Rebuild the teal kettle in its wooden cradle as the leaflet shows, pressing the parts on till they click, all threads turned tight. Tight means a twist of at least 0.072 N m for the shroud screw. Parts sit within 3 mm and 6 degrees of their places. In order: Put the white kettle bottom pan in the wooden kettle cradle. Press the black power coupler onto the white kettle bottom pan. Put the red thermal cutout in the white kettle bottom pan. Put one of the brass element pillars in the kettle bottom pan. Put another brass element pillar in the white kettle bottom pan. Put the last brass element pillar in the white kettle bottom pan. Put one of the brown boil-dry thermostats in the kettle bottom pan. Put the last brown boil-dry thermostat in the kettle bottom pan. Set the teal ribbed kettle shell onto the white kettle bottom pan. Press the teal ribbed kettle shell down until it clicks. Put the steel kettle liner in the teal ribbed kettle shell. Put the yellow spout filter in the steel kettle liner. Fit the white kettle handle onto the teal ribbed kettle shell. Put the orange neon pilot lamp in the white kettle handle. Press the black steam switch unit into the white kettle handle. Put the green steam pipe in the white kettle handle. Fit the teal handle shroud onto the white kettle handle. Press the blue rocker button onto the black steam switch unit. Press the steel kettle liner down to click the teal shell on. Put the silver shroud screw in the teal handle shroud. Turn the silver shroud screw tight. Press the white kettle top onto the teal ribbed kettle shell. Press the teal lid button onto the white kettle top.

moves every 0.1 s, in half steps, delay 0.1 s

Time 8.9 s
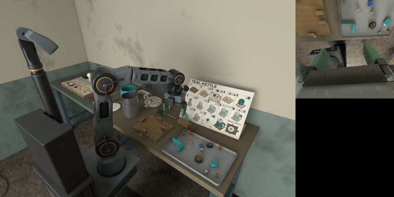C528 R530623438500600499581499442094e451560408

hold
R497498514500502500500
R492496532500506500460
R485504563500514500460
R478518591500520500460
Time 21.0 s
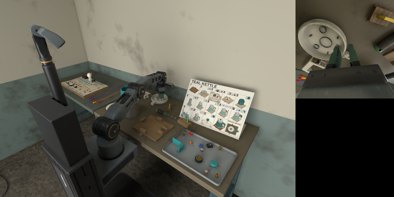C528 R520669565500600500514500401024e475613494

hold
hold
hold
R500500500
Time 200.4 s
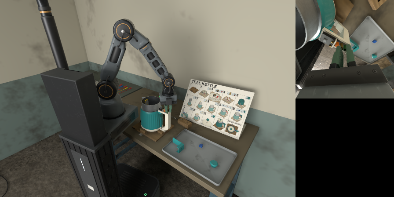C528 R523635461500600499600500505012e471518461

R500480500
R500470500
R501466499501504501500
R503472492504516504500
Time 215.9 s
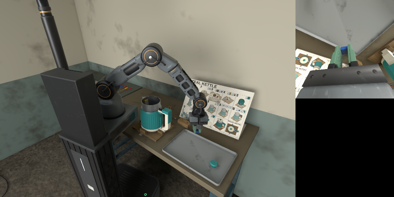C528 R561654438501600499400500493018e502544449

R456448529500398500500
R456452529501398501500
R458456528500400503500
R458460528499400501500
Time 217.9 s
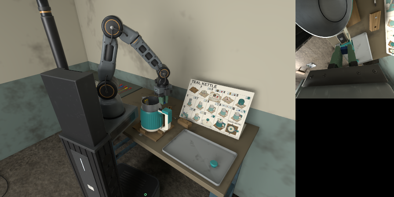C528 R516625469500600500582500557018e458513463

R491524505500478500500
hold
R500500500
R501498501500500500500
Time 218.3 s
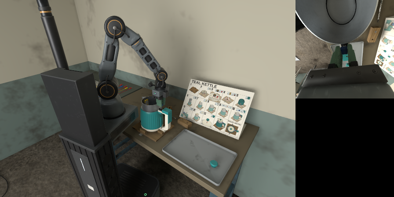C528 R513630471500600499568501573018e460514463

hold
R500500500
hold
hold
R499514499
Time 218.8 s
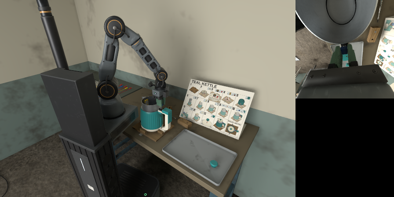C528 R513629471500600499568501573018e460514463

R497526500500498500500
R499526499
R500518500
hold
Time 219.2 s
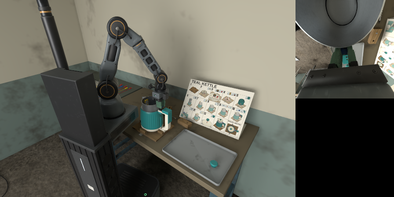C528 R513633471500600499567501574018e463515464

R499514501
hold
hold
hold
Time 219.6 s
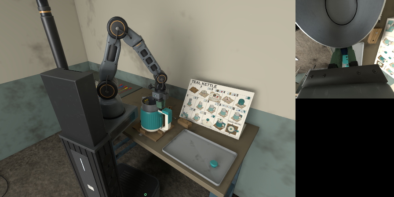C528 R513633471500600499567500574018e463515464

hold
R499504501
R499496501
R500494500
hold
R500498500
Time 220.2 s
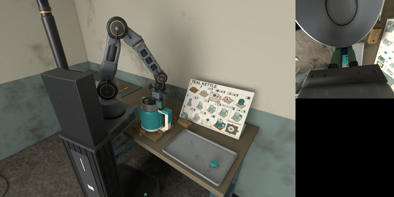C528 R513633471499600499567501574018e463515464

hold
hold
hold
hold
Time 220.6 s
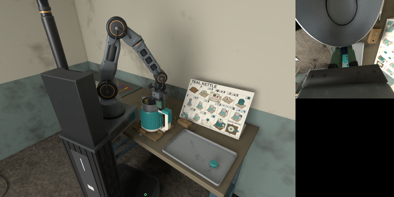C528 R513632471500600499567501574018e462515464

hold
R501502499
R504504496
R503508497
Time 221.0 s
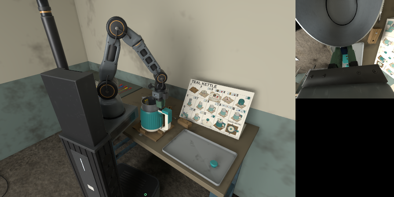C528 R513632471500600499567501574018e463515464

R501512499
R500510500
hold
hold
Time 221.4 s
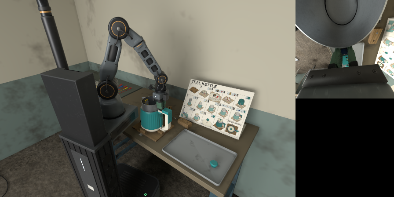C528 R513634470500600499567501574018e465515464

hold
hold
R499508501
R499512501
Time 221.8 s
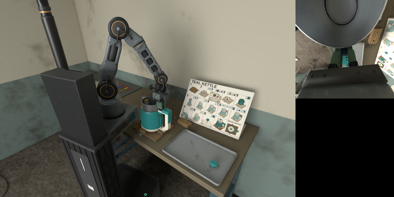C528 R513634470500600499567501574018e465515464

hold
R497510500
hold
hold
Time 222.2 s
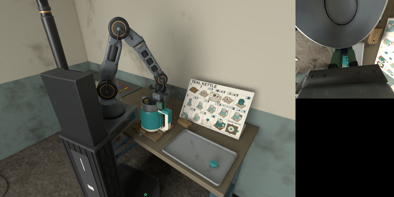C528 R513634470500600499567500574018e465515464

hold
R497506500
R499502499500502500510
R499502499500502500505
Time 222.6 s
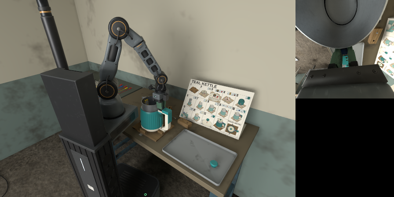C528 R513634470500600499567500574018e465515464

hold
hold
hold
hold
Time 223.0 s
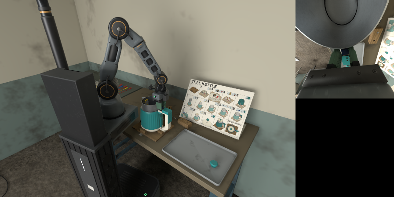C528 R513635470500600500568500574023e465515464

hold
hold
hold
hold
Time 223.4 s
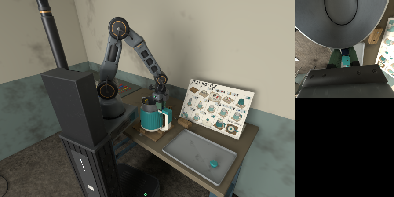C528 R513635470500600499568500573023e465515464

hold
R500498500
R500490500
R500480500
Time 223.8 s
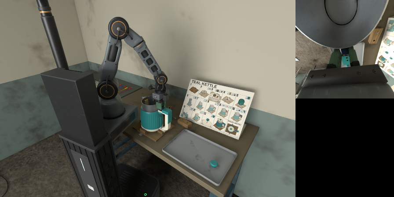C528 R513634470500600499568500573023e464515464

R500472500
R499466501501498501500
R495464507501488501500
R492466512500476500540
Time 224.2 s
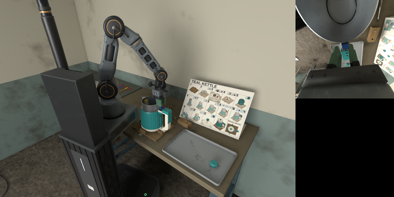C528 R513628470500600500567500574023e459514463

R482478525500454500540
R472492537500432500540
R466504545500422500540
R466512548500424500540
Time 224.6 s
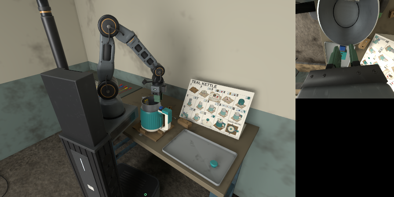C528 R508624478500600499527501596034e452512464

R469512543501442501540
R473510536501462501540
R484504521503482500540
R495502507501494499533
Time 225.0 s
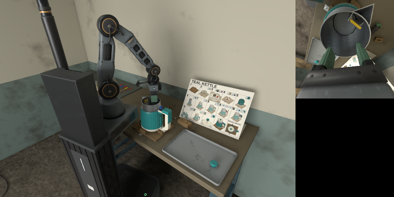C528 R502626485500600500496500600065e451512465

R500500500500500500500
hold
hold
R500506500
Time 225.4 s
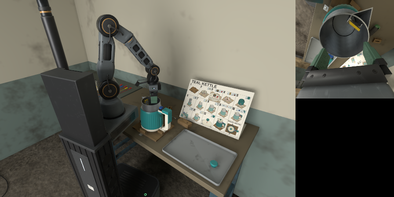C528 R502626485500600500495500600094e451512465

R500512500
R500512500
R500508500
R500508500
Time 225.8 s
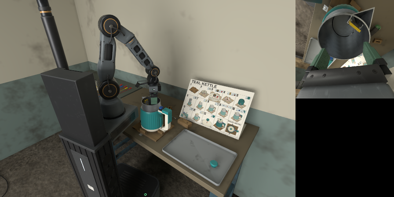C528 R502628485500600500495500600094e453512466

R500508500
R500508500
R500508500
R500512500
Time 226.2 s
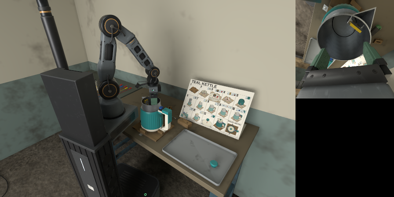C528 R502629485500600500496500600093e454513466

R500514500
hold
hold
hold
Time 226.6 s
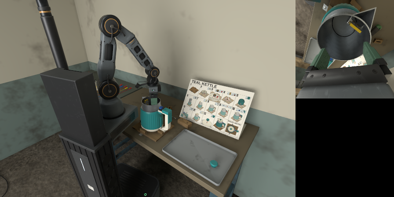C528 R502629485501600500496500600093e454513466

R500516500
R500518500
R500522500
R500526500
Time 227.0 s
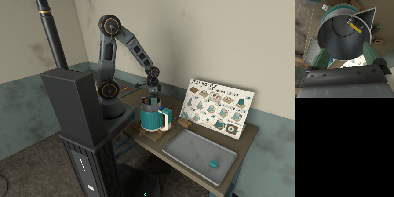C528 R502629485501600500496500600093e454513466

R500530500
hold
hold
hold
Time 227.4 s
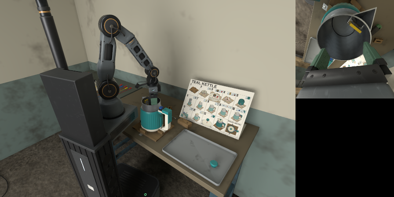C528 R502629485502600500496500600093e454513466

R500510500
R500488500
R500466500
R500450500
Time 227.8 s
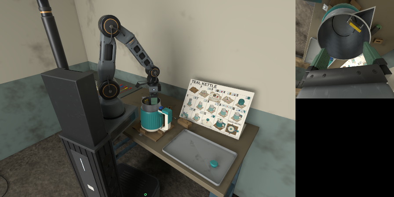C528 R502628485500600500495500600094e453513466

R508446500501504501500
R527452505500514500460
R566478513500536500460
R604512518500556500460
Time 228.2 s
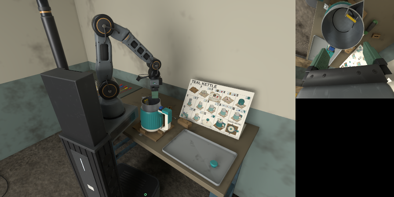C528 R506617486500600500503500600094e446511463

R619546520499562501500
R614568520500560500460
R601582518501556499460
R596594518500552497460
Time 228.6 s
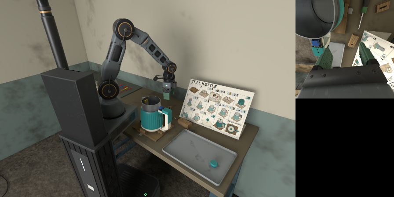C528 R530627490499600500545500589069e469517470

R586604516499546499460
R574612513499542499467
R560620510500534497500
R546620509500524497500
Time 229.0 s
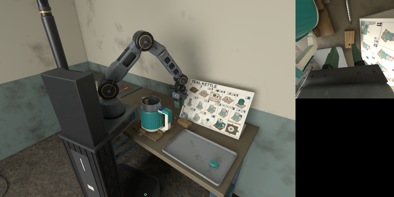C528 R547649493499600500572501570033e492533476

R527600505501514499500
R513572502501508499500
R503538500
hold
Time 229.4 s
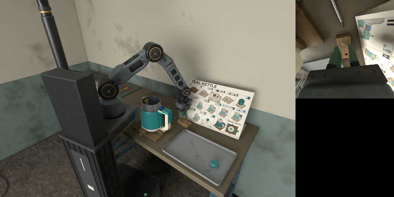C528 R552668493499600500578500562023e504549479

hold
hold
hold
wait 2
R500518497
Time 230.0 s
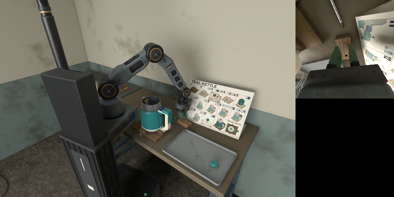C528 R552669494500600500578500562023e504550480

R497534494497498500500
R497538494
R499530499500500500500
R500516500
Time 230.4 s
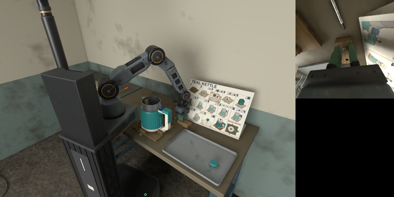C528 R552675493500600499578501563023e506554480

R500506500
hold
R500504500500500500477
hold
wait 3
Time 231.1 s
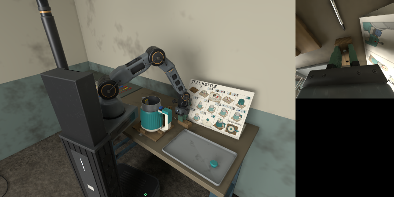C528 R552676493500600500578500563018e507555480

hold
hold
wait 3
R500486500
R500468500
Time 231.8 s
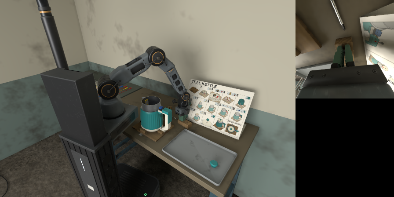C528 R552676493500600500578500563008e507555480

R495450494500504500500
R485442487500510500500
R470420470500518500500
R456398456500526500500
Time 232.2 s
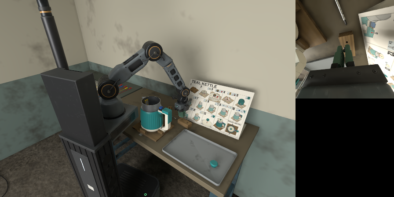C528 R550665491500600500581500559008e503548479

R447390445500532500500
R444392443500534503500
R440396438500536503500
R436400437499538501500
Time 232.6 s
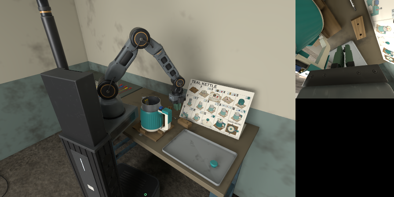C528 R539642480500600500592500539008e488529471

R431408431500542500500
R429424429501542501500
R446470444500532503500
R467512468499520501500
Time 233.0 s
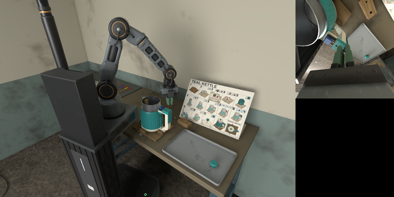C528 R524625466501600501599499511008e466516462

R488522487499510501500
hold
hold
R500500500
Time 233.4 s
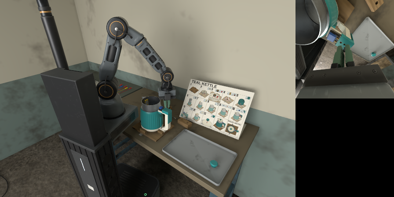C528 R521628463500600500600500504008e464515461

hold
hold
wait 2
R499514499
R497526497
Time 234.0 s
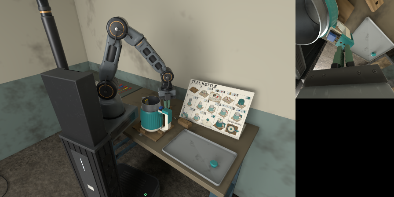C528 R521628463500600500600500504008e464515461

R497526497
R500518500
R500510500
R499510501
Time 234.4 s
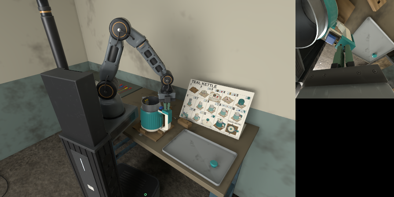C528 R521632462500600500600500504008e467516461

hold
hold
hold
R499500501
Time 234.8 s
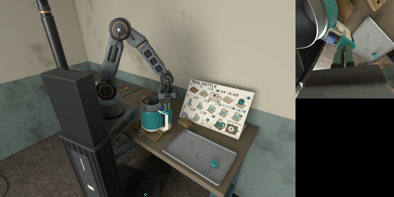C528 R521632462501600500600499505008e467516461

R497494503
R499492501
hold
hold
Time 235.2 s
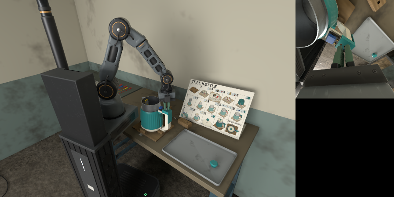C528 R521631462500600500600500504008e466516461

hold
hold
hold
hold
